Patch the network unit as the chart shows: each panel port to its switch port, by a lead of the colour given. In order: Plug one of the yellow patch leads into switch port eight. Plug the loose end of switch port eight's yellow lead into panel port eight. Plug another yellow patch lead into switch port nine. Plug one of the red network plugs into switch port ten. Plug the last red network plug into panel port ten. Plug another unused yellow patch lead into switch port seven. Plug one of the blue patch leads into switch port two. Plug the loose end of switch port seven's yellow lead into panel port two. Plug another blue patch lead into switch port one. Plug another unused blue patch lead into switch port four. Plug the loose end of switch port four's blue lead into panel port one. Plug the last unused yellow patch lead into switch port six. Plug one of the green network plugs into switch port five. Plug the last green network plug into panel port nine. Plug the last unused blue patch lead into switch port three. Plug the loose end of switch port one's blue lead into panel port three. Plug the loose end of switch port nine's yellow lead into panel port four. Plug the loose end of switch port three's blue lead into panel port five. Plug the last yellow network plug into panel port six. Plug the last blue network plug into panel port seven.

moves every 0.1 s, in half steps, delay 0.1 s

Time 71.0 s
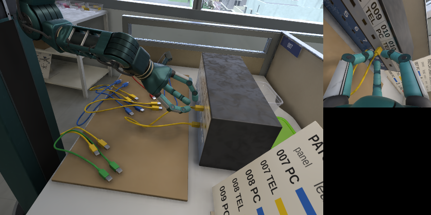C535 R522579372583554490517458411024t500480652i518510653m483510652e419535392

R478450503
R488464503
R497480500
R500492500
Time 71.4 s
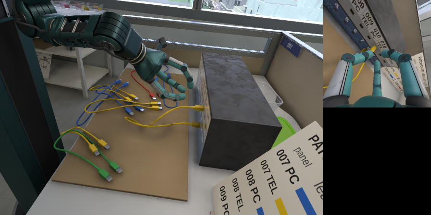C535 R518570373583554490517458411024t500480652i518510653m482510652e415534394

hold
R500500500
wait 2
B496500500
B483500500
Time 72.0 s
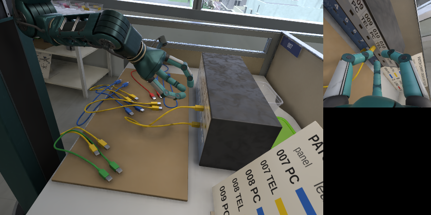C535 R518569372583554490517458411024t500480652i518510653m482510652e415534395

B468500500
B458500500
B458500500
B467500500
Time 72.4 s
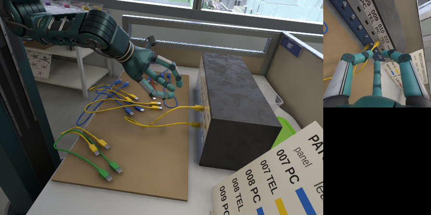C535 R507570373583555490517458411024t500480652i518510653m482510652e404534395

B484500500
hold
hold
hold
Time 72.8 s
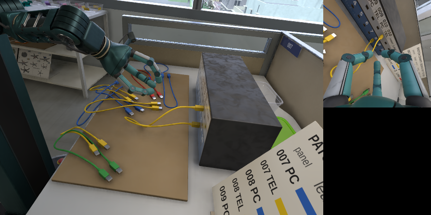C535 R497569374584554490517458411024t500480652i518510653m482510652e395534396

hold
hold
hold
hold
